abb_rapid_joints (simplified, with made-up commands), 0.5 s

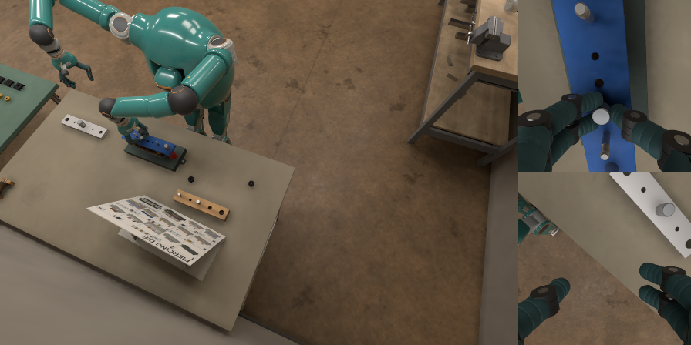R joints 74 115 -48 131 116 -89 84, 290 -370 1069, 0 -1 -100, 72 -69 1, 63, tips 0 -41 145, 12 39 146, -12 39 147. L joints 114 33 -92 92 -69 77 68, 415 -24 973, -7 2 -100, 98 -18 -7, 6, tips 0 12 145, 12 -10 147, -12 -12 146. Torso joints 472. Base. Camera 780 714 1983, -36 -17 -92, -37 93 -2
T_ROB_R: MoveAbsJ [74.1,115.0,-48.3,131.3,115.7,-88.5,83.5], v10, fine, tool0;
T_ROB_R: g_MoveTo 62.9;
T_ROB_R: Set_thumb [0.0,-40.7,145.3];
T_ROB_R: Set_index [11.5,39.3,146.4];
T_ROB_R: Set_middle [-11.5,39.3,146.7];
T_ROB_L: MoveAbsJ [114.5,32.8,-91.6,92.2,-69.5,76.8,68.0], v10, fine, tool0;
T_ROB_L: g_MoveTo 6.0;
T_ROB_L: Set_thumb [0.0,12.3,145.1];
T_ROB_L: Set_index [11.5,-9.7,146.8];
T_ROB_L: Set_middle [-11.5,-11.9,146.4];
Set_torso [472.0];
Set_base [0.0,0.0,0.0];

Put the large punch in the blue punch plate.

T_ROB_R: g_MoveTo 63.5;
T_ROB_R: Set_thumb [0.0,-40.2,145.3];
T_ROB_R: Set_index [11.5,40.1,146.5];
T_ROB_R: Set_middle [-11.5,40.1,146.7];
T_ROB_L: g_MoveTo 12.7;
T_ROB_L: Set_thumb [0.0,16.9,145.1];
T_ROB_L: Set_index [11.5,-13.5,146.7];
T_ROB_L: Set_middle [-11.5,-15.9,146.7];
Set_base [0.0,-0.3,0.0];
